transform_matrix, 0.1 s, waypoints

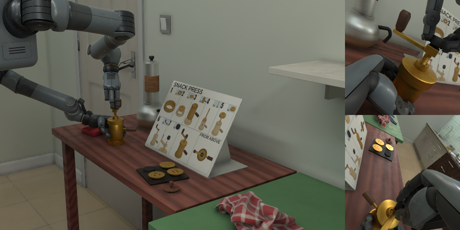R 484 -86 165, 1 0 -100, -69 -72 0, 13, tips 14 31 123, 25 59 124, 6 62 124, -13 40 58. L 483 -82 43, -14 -87 -47, -99 16 0, 49, tips 17 -13 123, 26 -79 125, 6 -80 125, -14 -43 57. Base. Camera -668 -1480 616, 70 66 -27, 68 -73 0
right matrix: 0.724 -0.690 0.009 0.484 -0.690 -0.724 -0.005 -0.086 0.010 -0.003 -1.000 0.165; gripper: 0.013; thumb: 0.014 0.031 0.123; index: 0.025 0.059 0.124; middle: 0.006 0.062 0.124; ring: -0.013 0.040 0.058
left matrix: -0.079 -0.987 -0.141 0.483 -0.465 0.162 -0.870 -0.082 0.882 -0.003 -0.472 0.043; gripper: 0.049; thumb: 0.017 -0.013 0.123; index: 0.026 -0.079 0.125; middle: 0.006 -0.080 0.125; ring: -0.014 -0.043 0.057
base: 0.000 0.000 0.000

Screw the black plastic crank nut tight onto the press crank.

right matrix: 0.148 -0.989 0.001 0.482 -0.989 -0.148 0.002 -0.086 -0.002 -0.002 -1.000 0.156; gripper: 0.000; thumb: 0.023 0.070 0.103; index: 0.023 0.038 0.115; middle: 0.006 0.043 0.114; ring: -0.013 0.041 0.057
left matrix: -0.078 -0.987 -0.144 0.484 -0.464 0.163 -0.871 -0.083 0.882 -0.001 -0.470 0.042; gripper: 0.035; thumb: 0.022 -0.056 0.110; index: 0.025 -0.057 0.121; middle: 0.006 -0.056 0.117; ring: -0.013 -0.043 0.057
